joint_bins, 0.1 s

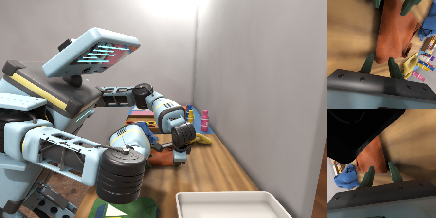R joints 115 30 -95 128 -131 56 -64, 429 36 35, 32 58 -75, -1 -79 -62, 41. L joints 131 -9 -116 60 98 -106 -114, 546 47 35, -5 62 -79, 0 79 62, 41. Torso joints 306. Base. Camera 451 -828 455, 4 97 -22, 100 -4 2

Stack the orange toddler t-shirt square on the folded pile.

127 127 128 127 126 128 128 95 127 128 128 128 128 128 129 94 128 128 128 128
